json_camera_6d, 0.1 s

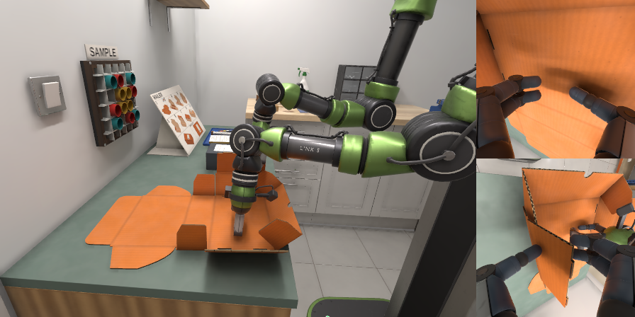R 51 29 756, -14 98 -12, 10 -11 -99, 38, tips 0 -28 129, 12 28 130, -12 28 130. L -3 164 676, -11 69 72, -5 72 -70, 38, tips 0 27 128, 12 -28 130, -12 -28 130. Base. Camera 1240, 3 -93 -38
{"right": {"position": [0.051, 0.029, 0.756], "rotation": [0.985, 0.154, 0.081, 0.098, -0.109, -0.989], "gripper": 0.038, "thumb": [0.000, -0.028, 0.129], "index": [0.012, 0.028, 0.130], "middle": [-0.012, 0.028, 0.130]}, "left": {"position": [-0.003, 0.164, 0.676], "rotation": [0.992, 0.116, 0.042, -0.055, 0.716, -0.696], "gripper": 0.038, "thumb": [0.000, 0.027, 0.128], "index": [0.012, -0.028, 0.130], "middle": [-0.012, -0.028, 0.130]}, "base": [0.000, 0.000, 0.000]}

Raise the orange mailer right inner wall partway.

{"right": {"position": [0.050, 0.022, 0.727], "rotation": [0.985, 0.153, 0.080, 0.100, -0.127, -0.987], "gripper": 0.038, "thumb": [0.000, -0.027, 0.129], "index": [0.012, 0.028, 0.130], "middle": [-0.012, 0.028, 0.130]}, "left": {"position": [0.000, 0.177, 0.681], "rotation": [0.993, 0.109, 0.038, -0.053, 0.730, -0.682], "gripper": 0.058, "thumb": [0.000, 0.048, 0.135], "index": [0.012, -0.028, 0.130], "middle": [-0.012, -0.028, 0.130]}, "base": [0.000, 0.000, 0.000]}
